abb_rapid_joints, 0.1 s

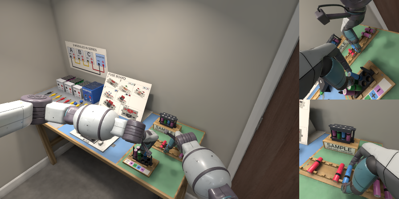R joints 65 32 -70 79 51 -41 56, 822 -39 892, -2 45 -89, 100 2 -1, 38, tips 21 17 153, 21 97 155, 8 54 86. L joints 76 32 -87 106 28 -83 63, 679 35 949, 6 25 -97, -98 18 -1, 5, tips 22 -39 153, 24 -72 155, 9 -56 79. Torso joints 558. Base. Camera 144 -287 1622, 75 44 -50, 52 -85 4
T_ROB_R: MoveAbsJ [64.9,32.0,-70.1,78.8,50.8,-41.3,56.4], vmax, fine, tool0;
T_ROB_R: g_MoveTo 38.4;
T_ROB_R: Set_thumb [21.3,17.2,153.3];
T_ROB_R: Set_index [21.2,97.4,154.7];
T_ROB_R: Set_middle [8.5,54.5,86.0];
T_ROB_L: MoveAbsJ [76.3,32.0,-86.7,106.3,28.5,-82.8,62.5], vmax, fine, tool0;
T_ROB_L: g_MoveTo 4.9;
T_ROB_L: Set_thumb [22.0,-38.6,153.0];
T_ROB_L: Set_index [24.2,-71.5,154.9];
T_ROB_L: Set_middle [9.0,-56.3,78.9];
Set_torso [557.7];
Set_base [0.0,0.0,0.0];

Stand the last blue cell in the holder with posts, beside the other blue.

T_ROB_R: g_MoveTo 23.7;
T_ROB_R: Set_thumb [21.6,29.9,152.2];
T_ROB_R: Set_index [22.5,85.7,153.6];
T_ROB_R: Set_middle [8.5,54.5,82.0];
T_ROB_L: g_MoveTo 0.0;
T_ROB_L: Set_thumb [24.2,-49.6,150.0];
T_ROB_L: Set_index [26.2,-59.8,150.9];
T_ROB_L: Set_middle [9.0,-56.4,78.9];
Set_base [0.0,0.2,0.0];
